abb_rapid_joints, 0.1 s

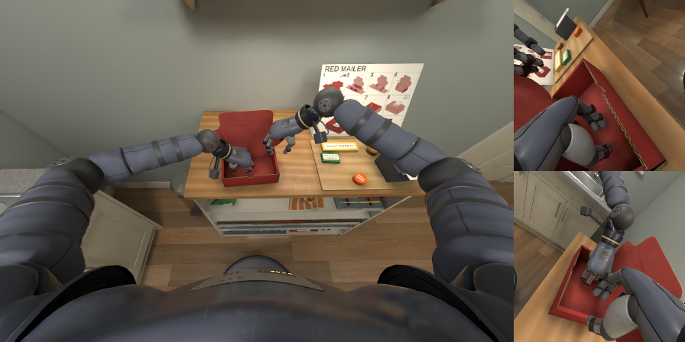R joints 60 39 -63 99 87 -67 -34, 507 -79 1027, 3 1 -100, 11 99 2, 34, tips 15 23 125, 24 71 125, 6 72 125, -10 40 64, -21 39 59. L joints 61 36 -85 95 74 -47 -33, 507 64 901, 17 10 -98, -9 99 9, 25, tips 15 -26 125, 23 -65 126, 6 -68 125, -10 -40 66, -22 -39 60. Torso joints 798. Base. Head 0 57. Camera 116 -2 1496, 55 0 -84, 0 -100 0
T_ROB_R: MoveAbsJ [60.1,38.6,-62.8,98.7,87.1,-67.3,-33.6], vmax, fine, tool0;
T_ROB_R: g_MoveTo 33.5;
T_ROB_R: Set_thumb [15.0,22.6,124.6];
T_ROB_R: Set_index [24.0,70.7,125.5];
T_ROB_R: Set_middle [6.2,71.6,124.7];
T_ROB_R: Set_ring [-10.0,39.5,63.8];
T_ROB_R: Set_little [-21.3,38.8,58.5];
T_ROB_L: MoveAbsJ [61.2,36.1,-85.2,94.7,73.8,-47.3,-32.8], vmax, fine, tool0;
T_ROB_L: g_MoveTo 25.2;
T_ROB_L: Set_thumb [15.1,-26.2,124.7];
T_ROB_L: Set_index [23.1,-65.1,125.6];
T_ROB_L: Set_middle [6.3,-67.6,125.5];
T_ROB_L: Set_ring [-9.7,-40.1,66.2];
T_ROB_L: Set_little [-21.6,-38.8,59.8];
Set_torso [797.6];
Set_base [0.0,0.0,0.0];
Set_head [-0.1,57.2];

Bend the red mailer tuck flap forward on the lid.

T_ROB_R: MoveAbsJ [62.1,39.9,-62.7,100.9,85.7,-65.8,-22.7], vmax, fine, tool0;
T_ROB_R: g_MoveTo 33.1;
T_ROB_R: Set_thumb [15.0,22.9,124.8];
T_ROB_R: Set_index [23.6,71.1,125.2];
T_ROB_R: Set_middle [6.2,72.0,124.6];
T_ROB_R: Set_ring [-9.9,39.6,65.8];
T_ROB_R: Set_little [-20.7,38.7,59.3];
T_ROB_L: MoveAbsJ [60.6,35.8,-86.1,92.9,73.1,-47.6,-33.4], vmax, fine, tool0;
T_ROB_L: g_MoveTo 27.4;
T_ROB_L: Set_thumb [14.5,-26.5,125.0];
T_ROB_L: Set_index [24.3,-69.8,126.4];
T_ROB_L: Set_middle [6.3,-67.0,125.6];
T_ROB_L: Set_ring [-9.7,-40.1,66.4];
T_ROB_L: Set_little [-21.4,-38.7,59.7];
Set_torso [795.9];
